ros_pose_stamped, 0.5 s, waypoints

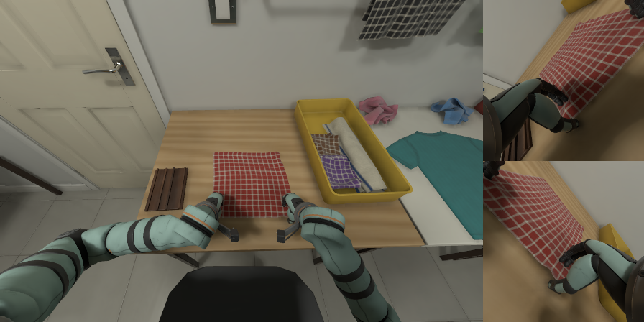R 339 -145 12, 0 -1 -100, 100 7 0, 38, tips 13 15 104, 18 65 105, 3 65 105. L 341 72 13, 0 0 -100, -100 7 0, 38, tips 13 -15 105, 17 -64 106, 3 -66 105. Base. Head 0 46. Camera 140 0 551, 59 0 -80, 0 -100 0
right_pose: {position: {x: 0.3388, y: -0.1453, z: 0.0122}, orientation: {x: 0.683, y: 0.730, z: -0.001, w: 0.003}}
right_gripper: {position: 0.0381}
right_thumb: {thumb_x: 0.0128, thumb_y: 0.0145, thumb_z: 0.1044}
right_index: {index_x: 0.0176, index_y: 0.0651, index_z: 0.1052}
right_middle: {middle_x: 0.0033, middle_y: 0.0653, middle_z: 0.1048}
left_pose: {position: {x: 0.3410, y: 0.0724, z: 0.0126}, orientation: {x: -0.683, y: 0.731, z: 0.000, w: 0.003}}
left_gripper: {position: 0.0378}
left_thumb: {thumb_x: 0.0126, thumb_y: -0.0146, thumb_z: 0.1046}
left_index: {index_x: 0.0174, index_y: -0.0645, index_z: 0.1057}
left_middle: {middle_x: 0.0032, middle_y: -0.0656, middle_z: 0.1053}
base: {forward: 0.0000, left: 0.0000, turn_left: 0.000}
head: {pan: -0.001, tilt: 0.799}

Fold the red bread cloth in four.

right_pose: {position: {x: 0.3429, y: -0.1452, z: 0.0105}, orientation: {x: 0.683, y: 0.731, z: -0.003, w: 0.003}}
right_gripper: {position: 0.0000}
right_thumb: {thumb_x: 0.0163, thumb_y: 0.0501, thumb_z: 0.0921}
right_index: {index_x: 0.0166, index_y: 0.0398, index_z: 0.0986}
right_middle: {middle_x: 0.0033, middle_y: 0.0506, middle_z: 0.1013}
left_pose: {position: {x: 0.3448, y: 0.0722, z: 0.0102}, orientation: {x: -0.683, y: 0.731, z: 0.001, w: 0.003}}
left_gripper: {position: 0.0199}
left_thumb: {thumb_x: 0.0133, thumb_y: -0.0296, thumb_z: 0.1017}
left_index: {index_x: 0.0174, index_y: -0.0529, index_z: 0.1035}
left_middle: {middle_x: 0.0032, middle_y: -0.0593, middle_z: 0.1043}
